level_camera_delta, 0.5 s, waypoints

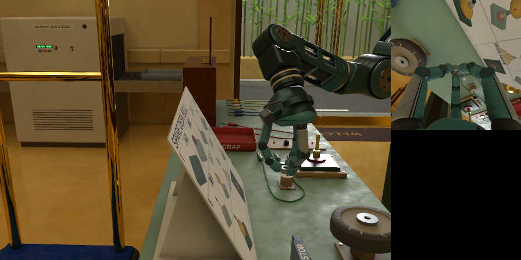R 181 294 712, 1 100 0, -35 0 93, 17, tips 0 -17 152, 14 8 152, -15 8 152. Base. Camera 1323, 0 29 96, 100 0 0

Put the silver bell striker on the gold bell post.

R499500500500500500485t500507497i490495495m509493495 B437501489
